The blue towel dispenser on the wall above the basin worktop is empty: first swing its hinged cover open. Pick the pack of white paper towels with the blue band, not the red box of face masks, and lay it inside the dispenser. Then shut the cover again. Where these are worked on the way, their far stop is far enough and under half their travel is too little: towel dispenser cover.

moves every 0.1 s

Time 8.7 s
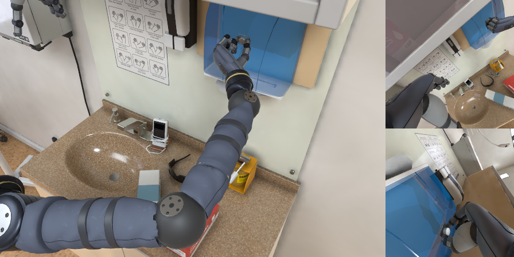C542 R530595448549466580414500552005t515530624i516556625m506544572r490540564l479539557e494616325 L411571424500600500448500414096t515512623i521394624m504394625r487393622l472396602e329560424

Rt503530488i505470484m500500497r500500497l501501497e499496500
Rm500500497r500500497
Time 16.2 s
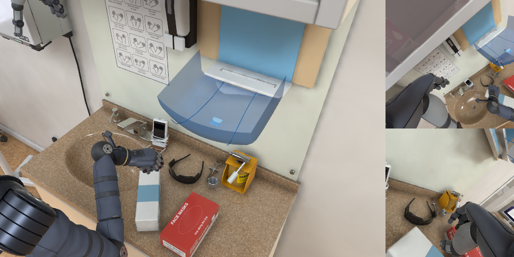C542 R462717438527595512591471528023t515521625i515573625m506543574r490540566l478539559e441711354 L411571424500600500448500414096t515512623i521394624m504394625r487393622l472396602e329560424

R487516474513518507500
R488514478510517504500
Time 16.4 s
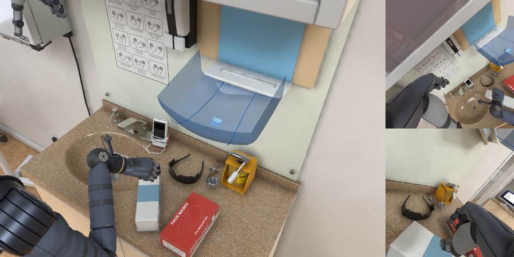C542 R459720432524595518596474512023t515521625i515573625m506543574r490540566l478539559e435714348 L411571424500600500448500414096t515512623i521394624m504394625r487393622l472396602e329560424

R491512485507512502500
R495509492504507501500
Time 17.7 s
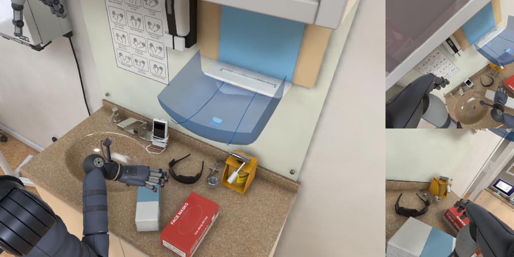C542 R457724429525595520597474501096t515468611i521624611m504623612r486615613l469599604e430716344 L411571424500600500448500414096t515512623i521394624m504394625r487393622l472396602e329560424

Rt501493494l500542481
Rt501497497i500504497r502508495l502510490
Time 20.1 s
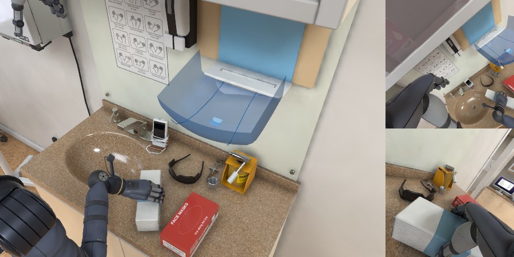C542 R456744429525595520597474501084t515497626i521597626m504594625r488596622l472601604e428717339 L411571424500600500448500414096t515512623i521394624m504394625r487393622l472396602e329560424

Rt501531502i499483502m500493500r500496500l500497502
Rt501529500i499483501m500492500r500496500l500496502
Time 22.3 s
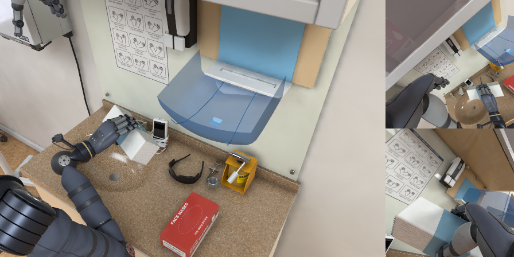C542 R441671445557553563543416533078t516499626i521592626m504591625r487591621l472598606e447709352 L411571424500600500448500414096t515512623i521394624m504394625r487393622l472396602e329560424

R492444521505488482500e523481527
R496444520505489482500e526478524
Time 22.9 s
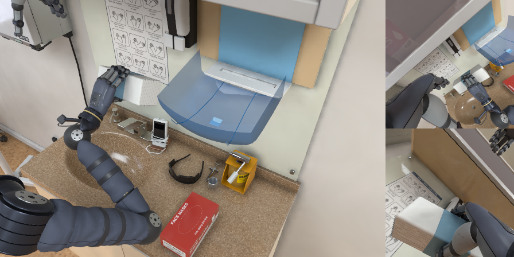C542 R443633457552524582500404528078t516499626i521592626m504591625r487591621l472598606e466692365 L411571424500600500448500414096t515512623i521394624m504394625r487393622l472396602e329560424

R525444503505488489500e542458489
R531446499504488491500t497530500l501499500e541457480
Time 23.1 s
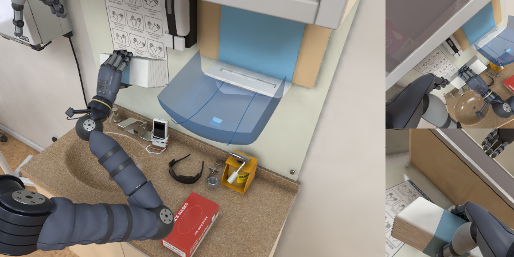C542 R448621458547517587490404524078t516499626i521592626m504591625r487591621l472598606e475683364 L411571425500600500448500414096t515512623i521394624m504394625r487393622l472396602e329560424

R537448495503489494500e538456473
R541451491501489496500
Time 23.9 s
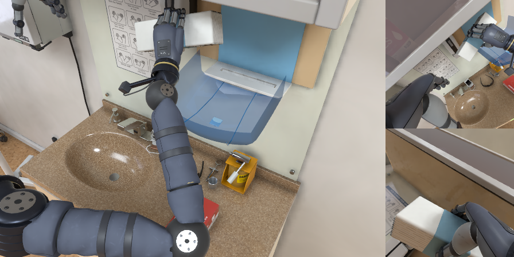C542 R487588447523525594484405529078t515499626i521592626m504590625r488591622l472597606e496643330 L412571424500600500448500414096t515512623i521394624m504394625r487393622l472396602e329560424

R542487483491499509500r500498500
R539493485490500510500
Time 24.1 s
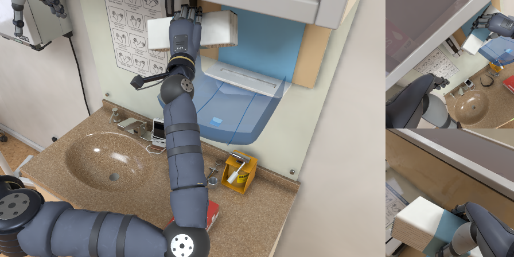C542 R496587444521533592491407536077t515498626i521592626m504590625r488591622l472597606e495635323 L411571424500600500448500414096t515512623i521394624m504394625r487393622l472396602e329560424

R536496486489501510500
R535499487487502511500
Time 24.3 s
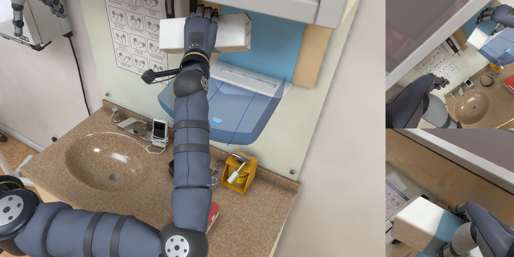C542 R505587441519543588498410544077t515498626i521592626m504590625r488591622l472597606e495629319 L411571424500600500448500414096t515512623i521394624m504394625r487393622l472396602e329560424

R535506489484504514500
R534514492481505516500
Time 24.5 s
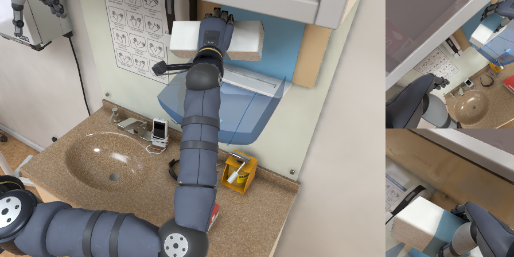C542 R513589438516556581510417556077t515498626i521592626m504590625r488591622l472597606e494627320 L411571424500600500448500414096t515512623i521394624m504394625r487393622l472396602e329560424

R530518496480506516500
R525522500480508515500
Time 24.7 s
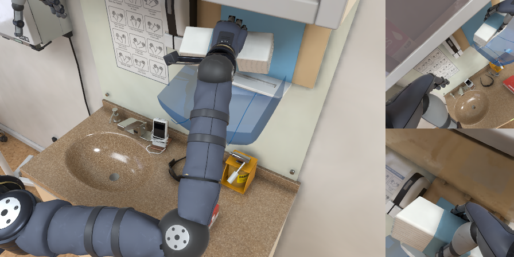C542 R519595437512570570522429567077t515498626i521592626m504590625r488591622l472597606e495625323 L412571424500600500448500414096t515512623i521394624m504394625r487393622l472396602e329560424

R520525504480509515500
R516527506481510515500
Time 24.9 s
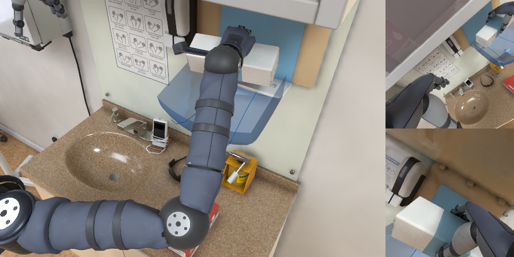C542 R523601438508581558534443575077t515499626i521592626m504590625r488591622l472597606e495623328 L412571424500600500448500414096t515512623i521394624m504394625r487393622l472396602e329560424

R512527508482509513500
R509526509483508511500
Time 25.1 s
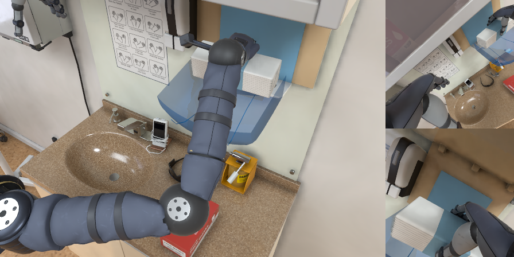C542 R526608439503589546544458579077t515499626i521592626m504590625r488591622l472597606e495621333 L411571424500600500448500414096t515512623i521394624m504394625r487393622l472396602e329560424

R506522510487507509500
R505518510490506507500m501496500r500497500l499500500
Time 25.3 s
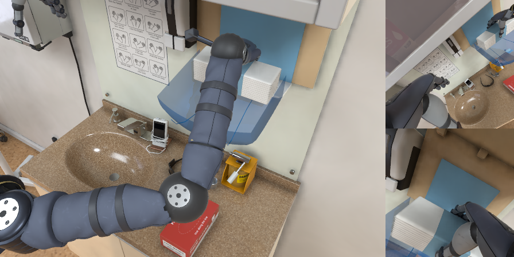C542 R527613441499593537551469580077t515499626i521592626m504590625r488591622l472597606e495619338 L412571424500600500448500414096t515512623i521394624m504394625r487393622l472396602e329560424

R503513508493504504500
R501507505496502502500
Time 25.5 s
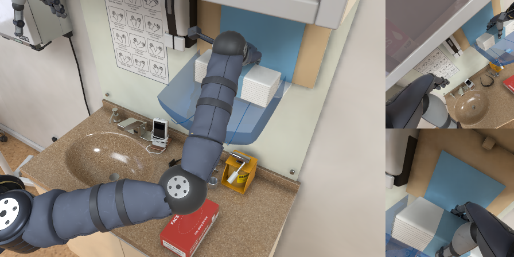C542 R528616443497594533553474580077t515499626i521592626m505590625r488591622l472598606e494618342 L412571425500600500448500414096t515512623i521394624m504394625r487393622l472396602e329560424

hold
hold
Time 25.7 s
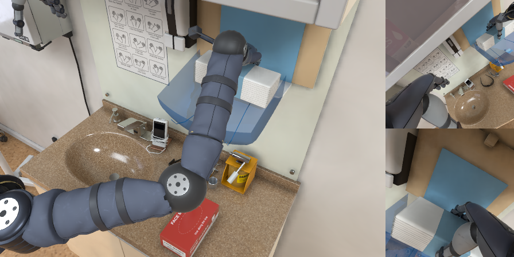C542 R528616443497595532554475580077t515499626i521592626m505590625r488591622l472598606e494618343 L411571424500600500448500414096t515512623i521394624m504394625r487393622l472396602e329560424

hold
hold
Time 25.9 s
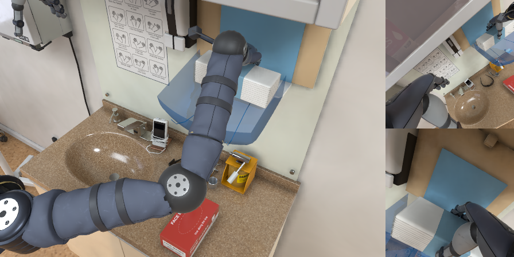C542 R528616443497595532554474580077t515499626i521592626m505591625r488591622l472598606e494618343 L411571424500600500448500414096t515512623i521394624m504394625r487393622l472396602e329560424

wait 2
Rm500495500l500501500
hold
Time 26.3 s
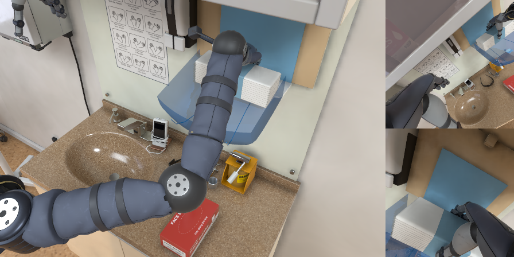C542 R528616443497595532554474580077t514499626i521592626m505591626r488591622l472599605e494618343 L411571424500600500448500414096t515512623i521394624m504394625r487393622l472396602e329560424

Rt499530500l500502499
Rt501529500l499503498
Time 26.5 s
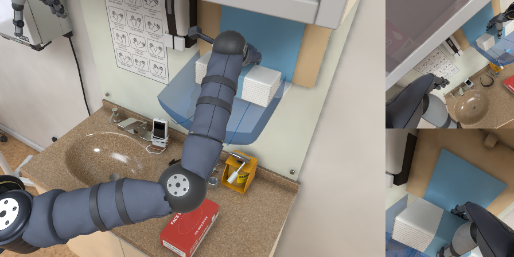C542 R528616443497595532554474580077t513499626i521592626m504591626r488592622l472600605e494618343 L411571424500600500448500414096t515512623i521394624m504394625r487393622l472396602e329560424

R500498502
R504499508499501500500l500498501
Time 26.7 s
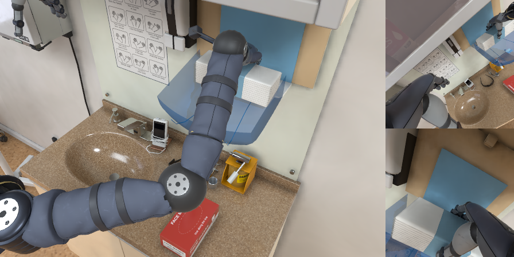C542 R528616444497595532554475580077t514499626i521592626m504591626r488592622l472600605e494618343 L411571424500600500448500414096t515512623i521394624m504394625r487393622l472396602e329560424

R509499516498500500500l500497501
R514500525497500500500
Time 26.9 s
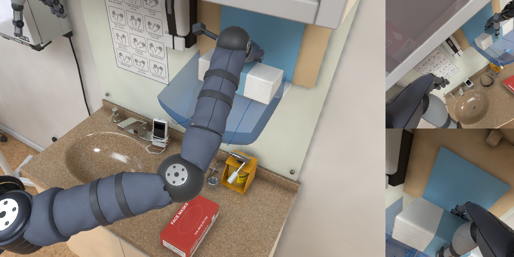C542 R531616448497595530554476581077t515499626i521592626m504591626r488591622l472598606e493617348 L411571424500600500448500414096t515512623i521394624m504394625r487393622l472396602e329560424

R516500530497500500500
R514501527t500530500r500496500l500498501
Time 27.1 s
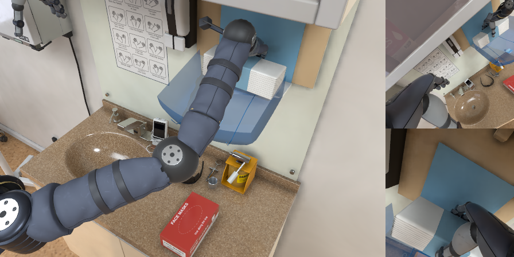C542 R534616455496596528554478581077t515499626i521592626m504590626r488591622l472597606e490614358 L412571424500600500448500414096t515512623i521394624m504394625r487393622l472396602e329560424

R511502520
R507504511
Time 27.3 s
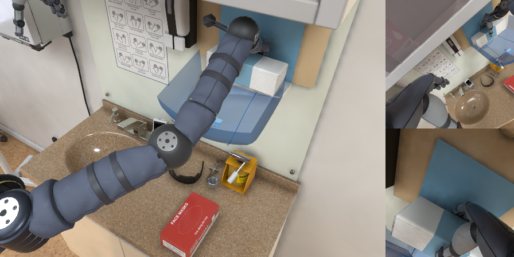C542 R537617459496596528554478581077t516499626i521592626m504590626r488591622l472597606e487613365 L411572425500600500448500414096t515512623i521394624m504394625r487393622l472396602e329560424

R504505504
R502504501l499500500
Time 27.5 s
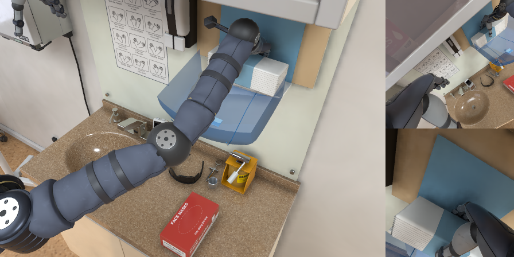C542 R537619460497596528554478581077t516499626i521592626m504590626r488591622l472597606e486613367 L411571424500600500448500414096t515512623i521394624m504394625r487393622l472396602e329560424

R500503500
hold
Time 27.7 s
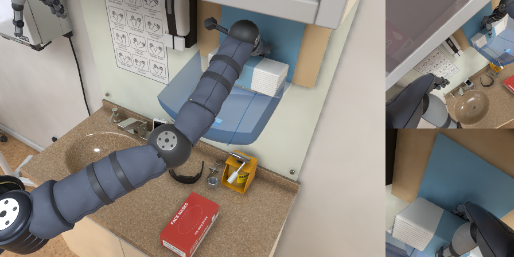C542 R537619460497596528554478581077t516499626i521592626m504590626r487591622l472598606e487614367 L412571424500600500448500414096t515512623i521394624m504394625r487393622l472396602e329560424

hold
hold
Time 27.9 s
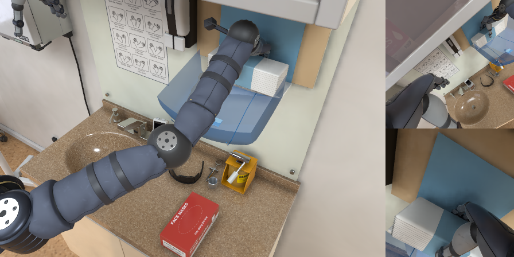C542 R537619460497596528554478581077t516499626i521592626m504590626r487591622l472598606e487614366 L411571424500600500448500414096t515512623i521394624m504394625r487393622l472396602e329560424

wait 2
R500500499t499527501i501489501
R499500498t499512501i500495501m500498500r500499500
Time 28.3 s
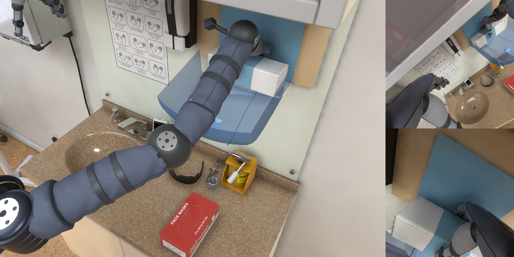C542 R537619460497596528554478581077t516499626i521592626m504590626r487591622l472598606e487614366 L411571424500600500448500414096t515512623i521394624m504394625r487393622l472396602e329560424

R499495498501500499500t500499500i500501500m500501500r500501500l500501500
R499490498504500498500t500499500i500502500m500502500r500502500l500502499e503497490
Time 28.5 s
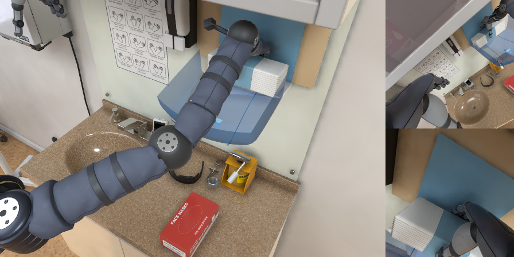C542 R537619459498596529554477581079t515498625i521593626m504591626r487591622l472598606e487614365 L411571424500600500448500414096t515512623i521394624m504394625r487393622l472396602e329560424

R498485496508500495500t500498500i500503500m500503500r500503500l500503499
R498486493512500493500t500498500i500503500m500503500r500503500l500503499
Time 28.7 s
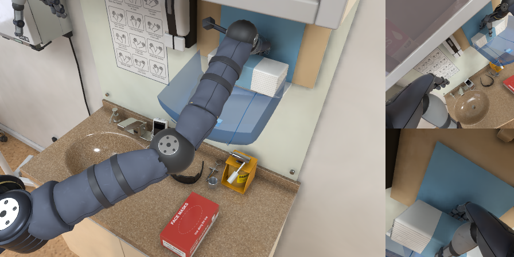C542 R537616459501594534553470580083t515496625i521594626m504593626r487593622l472600605e489614361 L411571425500600500448500414096t515512623i521394624m504394625r487393622l472396602e329560424

R498492491515500491500
R499499491516500490500i500503500m500506500r500506500
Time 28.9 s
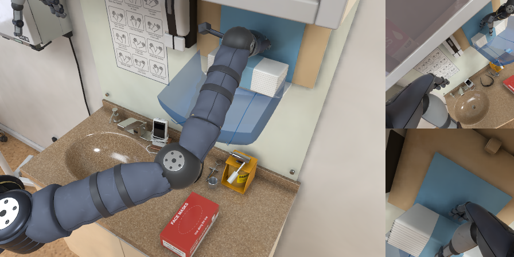C542 R537613458507589545551458575086t515495625i521596626m504595626r487595622l472601604e492618353 L411571424500600500448500414096t515512623i521394624m504394625r487393622l472396602e329560424

R499502491516500491500i500504500m500506500r500506500
R500502494515500492500t500499500
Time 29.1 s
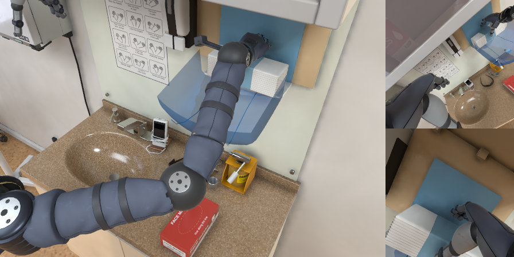C542 R537614456514582555547446569089t515495625i521599626m504599626r487599622l472601604e495623345 L411571424500600500448500414096t515512623i521394624m504394625r487393622l472396602e329560424

R503502503510500494500t500499500
R506502511504499497500t500499500r500501500
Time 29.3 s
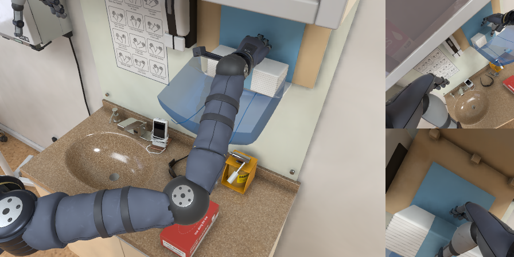C542 R538614456518576562545438564092t515494625i521600626m504600626r487601622l472601604e495626342 L412571424500600500448500414096t515512623i521394624m504394625r487393622l472396602e329560424

R506501513t500499500
R505501510501500500500
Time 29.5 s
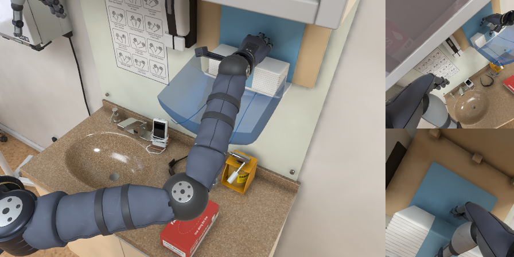C542 R539614459518576563544437564093t515493625i521600626m504600626r487601622l472601604e495626345 L411571424500600500448500414096t515512623i521394624m504394625r487393622l472396602e329560424

hold
R501500501
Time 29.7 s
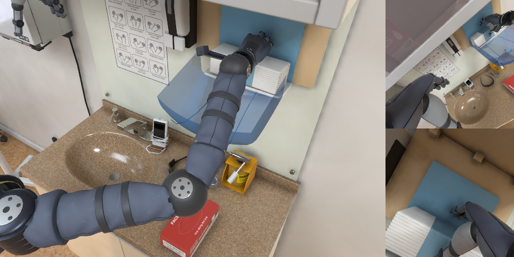C542 R540614460518575563544436564093t515492624i521600626m504600626r487601622l472601604e495626346 L411571425500600500448500414096t515512623i521394624m504394625r487393622l472396602e329560424

Rt499501500
hold
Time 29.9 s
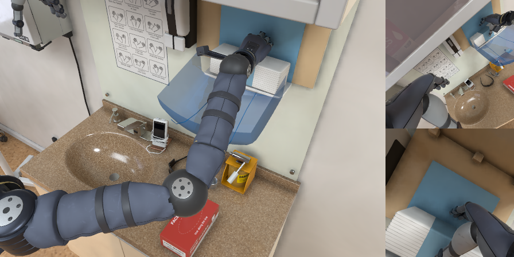C542 R540614460518575563544436563093t515492624i521600626m504600626r487601622l472601604e495626346 L411571424500600500448500414096t515512623i521394624m504394625r487393622l472396602e329560424

R500500500
hold
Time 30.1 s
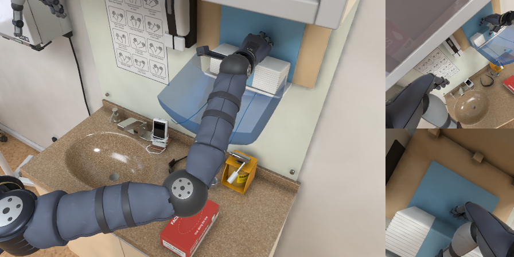C542 R540614460518575563544436563093t515492624i521600626m504600626r487601622l472601604e495626346 L411571424500600500448500414096t515512623i521394624m504394625r487393622l472396602e329560424

hold
R501501500t500501500
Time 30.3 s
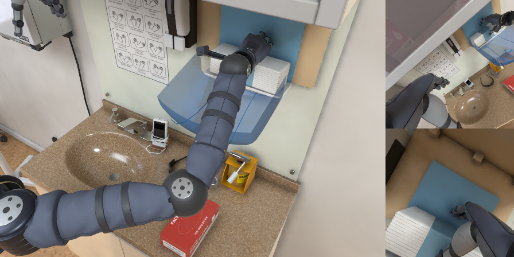C542 R540614460518575563544436563093t515492624i521600626m504600626r487601622l472601604e495626346 L411571424500600500448500414096t515512623i521394624m504394625r487393622l472396602e329560424

Rt500502500i500501499
hold
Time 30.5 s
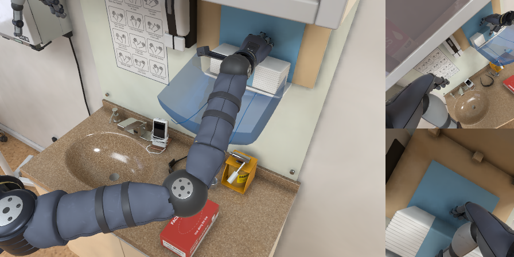C542 R540614460518575563544436563092t515493624i521600626m504600626r487601622l472601604e495626346 L411571424500600500448500414096t515512623i521394624m504394625r487393622l472396602e329560424

hold
R499500501
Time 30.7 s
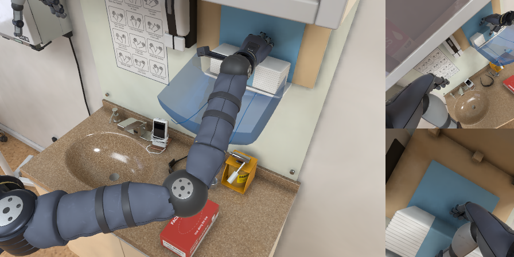C542 R540614460518575563544436563093t515493624i521601625m504600626r487601622l472601604e495626346 L411571424500600500448500414096t515512623i521394624m504394625r487393622l472396602e329560424

R496496500
R491490498500501499500t500501501
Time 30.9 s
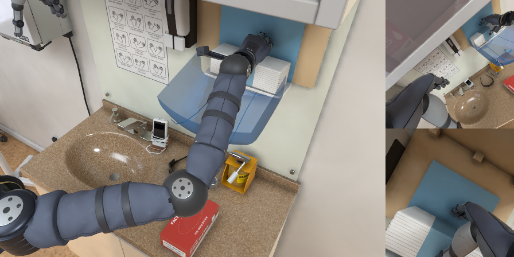C542 R540614460518575563544436564092t515493624i521601625m504600626r487601622l472601604e495626346 L411571424500600500448500414096t515512623i521394624m504394625r487393622l472396602e329560424

R480481499500502499500t500500501
R466470503500504499500t500499500
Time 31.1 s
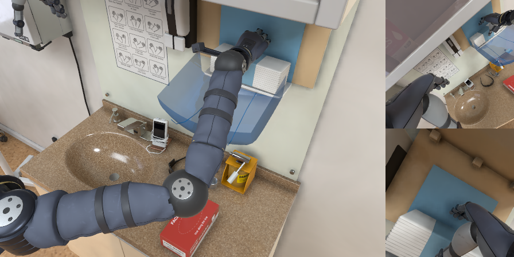C542 R536610460519575563544436563093t515493625i521601625m504600626r487601622l472601604e495624345 L412571424500600500448500414096t515512623i521394624m504394625r487393622l472396602e329560424

R455464507500506497500e496479503
R449464510500506495500e495479509
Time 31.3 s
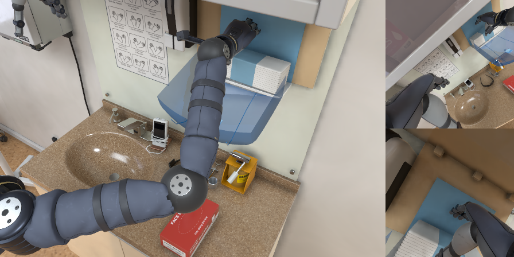C542 R527602461524575562546435561093t515493624i521601625m504600626r487601622l472601604e494620346 L412571424500600500448500414096t515512623i521394624m504394625r487393622l472396602e329560424

R445469510501507494500e495484513
R442477511503508493500e494486516
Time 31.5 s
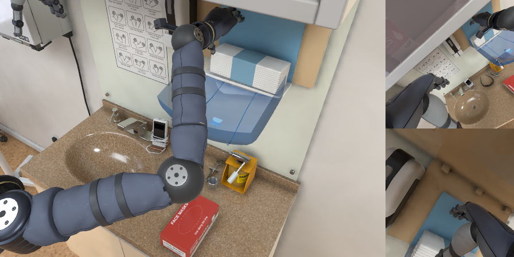C542 R515595463530573561546432558093t515493624i521601625m504600626r487601622l472601604e493616348 L411571424500600500448500414096t515512623i521394624m504394625r487393622l472396602e329560424

R442493509504508491500e495492515
R444513506505507489500e498503513
